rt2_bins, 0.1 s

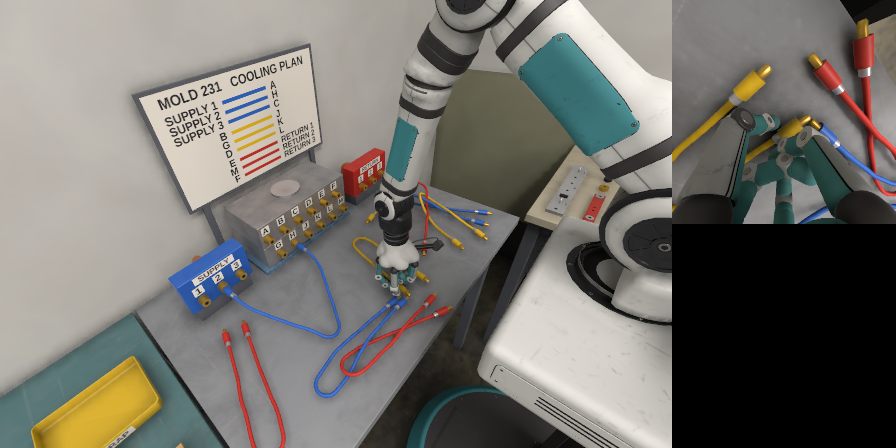R 424 -8 16, -14 4 -99, 22 98 1, 28, tips 0 -22 146, -13 4 119, 13 18 146, -13 17 146, 20 7 92. Base. Camera 140 459 678, 57 -53 -63, -73 -68 -9

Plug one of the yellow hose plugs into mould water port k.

0 128 128 128 128 128 128 211 128 131 128 128 128 128 127 126 128 128 128 128 128 128 128 128 128 128
